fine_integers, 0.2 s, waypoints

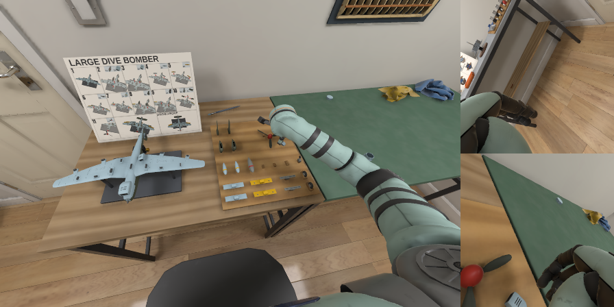R 533 -323 855, 3 -4 -100, 50 -86 5, 16, tips 14 19 90, 14 59 91, 5 36 62. L 147 556 903, -21 -1 -98, -15 -99 5, 81, tips 13 10 103, 18 -89 104, 3 -90 105. Base. Camera 148 -14 1338, 59 -13 -80, -18 -98 3
53272,-32330,85479,29876,8058,289,1620,1397,1893,9015,1398,5910,9147,537,3636,6250,14667,55569,90312,30855,-2384,-3318,8060,1273,1034,10331,1780,-8905,10425,342,-8954,10524,0,0,0

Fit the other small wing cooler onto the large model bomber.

53332,-32393,84694,29866,7850,150,1630,1404,1912,9016,1399,5908,9120,539,3645,6187,14674,55562,90315,30847,-2385,-3318,8060,1272,1034,10331,1782,-8905,10425,342,-8954,10524,1,-9,-2
